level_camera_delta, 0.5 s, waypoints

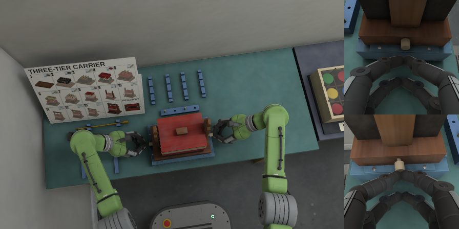R 172 1191 247, -67 74 -9, -12 0 99, 0, tips 17 -7 146, 18 6 145, -18 7 146, -18 -6 146. L -134 1190 204, 67 74 9, 14 0 -99, 0, tips 18 9 147, 18 -4 144, -18 -6 146, -18 6 146. Base. Camera 1235, -1 96 26, 100 1 0

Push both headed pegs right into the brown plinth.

R480502497500500501500t501523486i500471482m500467479r500533479 L500500500500500500500t500496498i500500500m500505498r500495498 B500499499
